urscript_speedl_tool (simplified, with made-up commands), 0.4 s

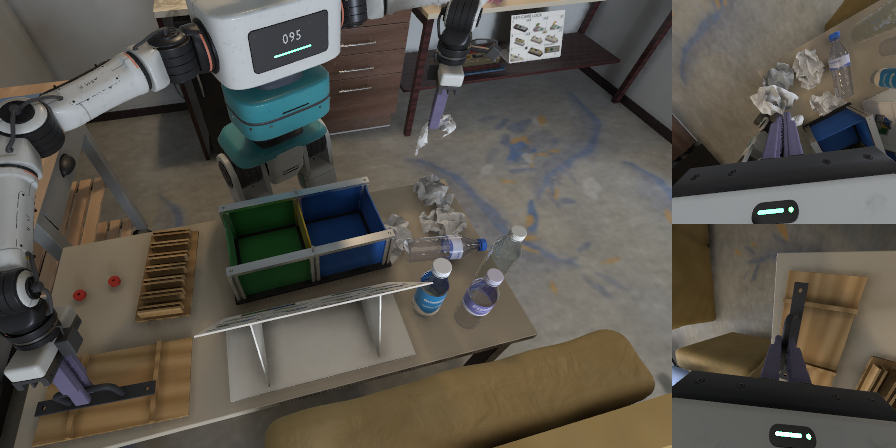R -463 737 178, 5 95 -30, -18 30 94, 11. L 253 578 785, -1 100 0, -9 0 -100, 2. Base. Camera 1616, 1 79 62, 100 -1 0

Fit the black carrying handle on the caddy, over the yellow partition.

right: speedl(in_tool([0.023, 0.023, -0.224, 0.00, 0.00, 0.02]), a=5)
right: rq_move(255)
left: speedl(in_tool([0.000, 0.000, 0.000, 0.00, 0.00, 0.00]), a=5)
left: rq_move(255)
set_base([0.000, 0.000, 0.000])
